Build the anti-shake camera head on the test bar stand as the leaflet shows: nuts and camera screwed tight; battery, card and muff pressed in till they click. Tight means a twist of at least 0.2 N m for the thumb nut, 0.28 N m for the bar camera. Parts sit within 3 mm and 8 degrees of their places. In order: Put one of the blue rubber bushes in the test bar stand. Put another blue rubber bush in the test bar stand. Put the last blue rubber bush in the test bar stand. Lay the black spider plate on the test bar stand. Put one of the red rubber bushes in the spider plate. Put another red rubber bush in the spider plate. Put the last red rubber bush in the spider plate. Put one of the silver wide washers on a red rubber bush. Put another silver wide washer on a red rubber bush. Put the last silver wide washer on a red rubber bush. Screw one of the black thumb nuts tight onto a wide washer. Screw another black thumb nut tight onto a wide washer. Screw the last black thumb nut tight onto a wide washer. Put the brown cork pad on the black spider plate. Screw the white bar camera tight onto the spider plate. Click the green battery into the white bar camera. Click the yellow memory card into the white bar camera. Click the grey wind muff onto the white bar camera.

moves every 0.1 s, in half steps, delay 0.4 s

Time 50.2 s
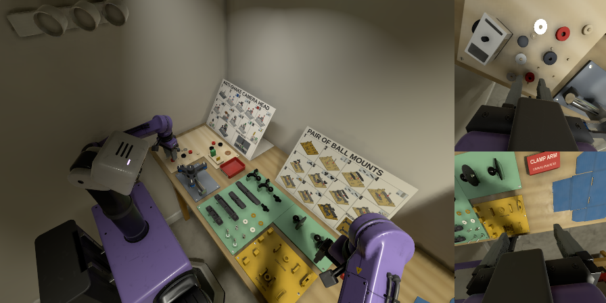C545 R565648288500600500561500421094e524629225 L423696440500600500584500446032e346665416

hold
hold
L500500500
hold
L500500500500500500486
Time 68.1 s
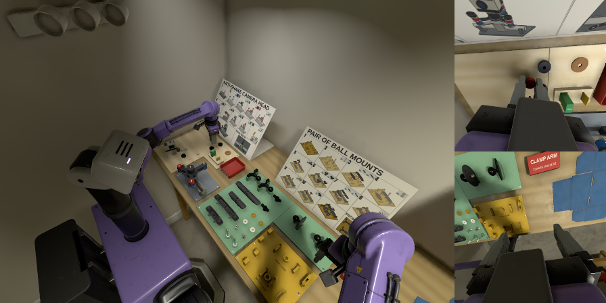C545 R565648288500600500561500421094e524629225 L476695469500600500540500408021e400662440

L486446377498484500500
L486446377498484500500e494464496
L486452375498484500500
L486460379498484502500
L489480401498488502500
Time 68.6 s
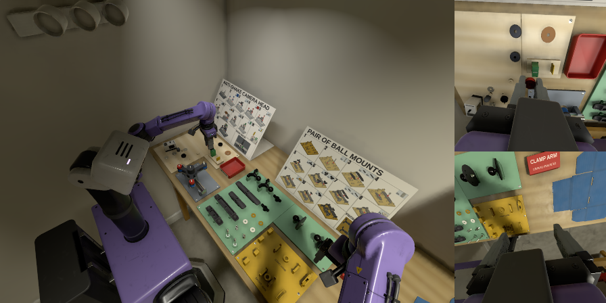C545 R565648288500600500561500421094e524629225 L473681442500600501551501414021e393652439

L491502428498492502500
L496510460
L499508482498498500500
hold
hold
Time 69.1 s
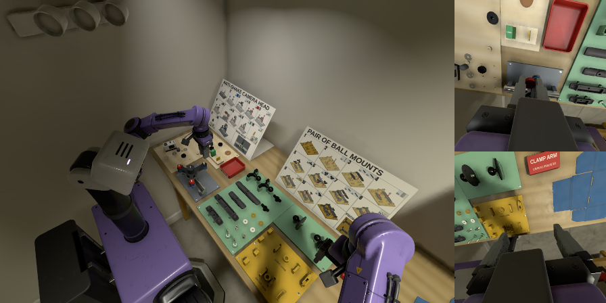C545 R565648288500600500561500421094e524629225 L470673418500600501560501420021e393646438

L500500500
hold
L500506500
L500510500
L500514500
L498514500
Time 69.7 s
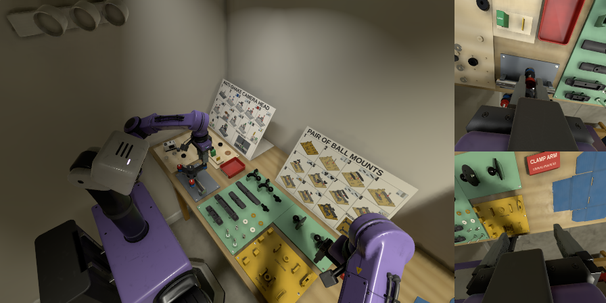C545 R565648288500600500561500421094e524629225 L469674414500600500561500421021e394646438

L498514500
L498518500
L500500500
L500494500
hold
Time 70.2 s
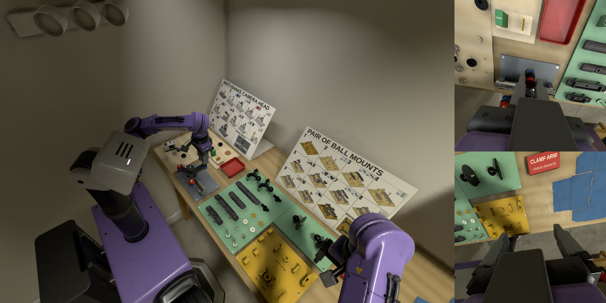C545 R565648288500600500561500421094e524629225 L469676414500600500561500421022e393647438

hold
hold
hold
hold
L500502500
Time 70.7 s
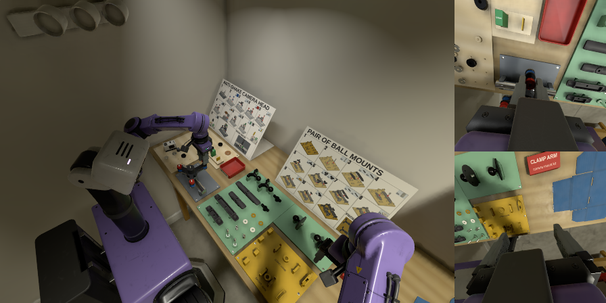C545 R565648288500600500561500421094e524629225 L469676414500600500561500421021e393646438

L500506500
L498508500
L498508500
L500508500
L500506500
L500506500
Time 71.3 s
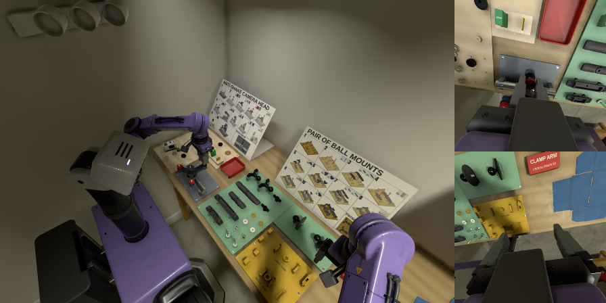C545 R565648288500600500561500421094e524629225 L469676414500600500561500421021e393646438

L500508500
L500508500
L500508500
L500508500
L500508500
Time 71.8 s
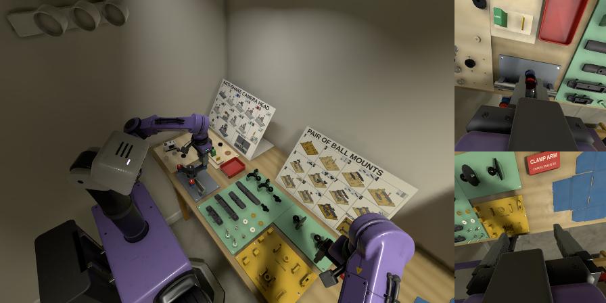C545 R565648288500600500561500421094e524629225 L469678414500600500561500421021e393647439

hold
L502506500
hold
hold
L500506502
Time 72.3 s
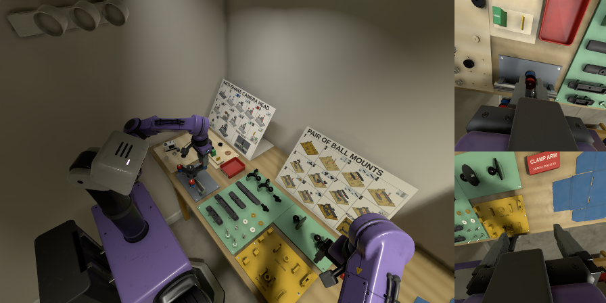C545 R565648288500600500561500421094e524629225 L469679414500600500561500421021e392648439

L502506500
hold
L502504498
L502504498
L500506500
hold
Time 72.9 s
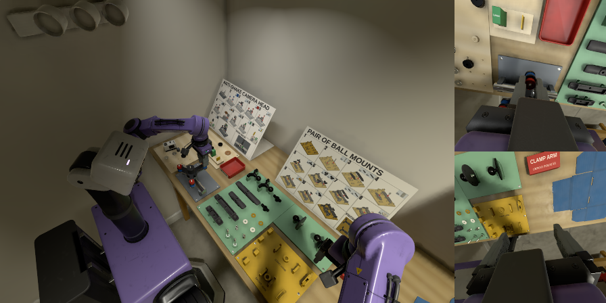C545 R565648288500600500561500421094e524629225 L469680414500600500561500421021e392648439

L500508500
hold
L500506500
L500506500
hold
L500506500
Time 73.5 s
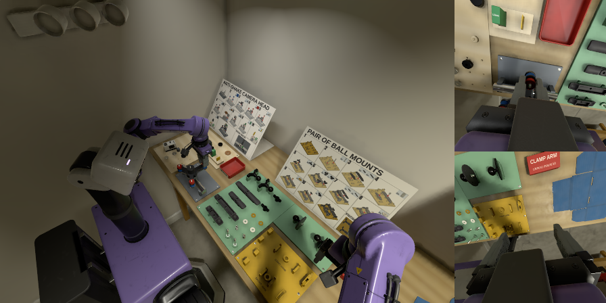C545 R565648288500600500561500421094e523629225 L469680414500600500561500421021e392648439

L500506500
L500508500
hold
L500508500
L500508500500500500500
hold
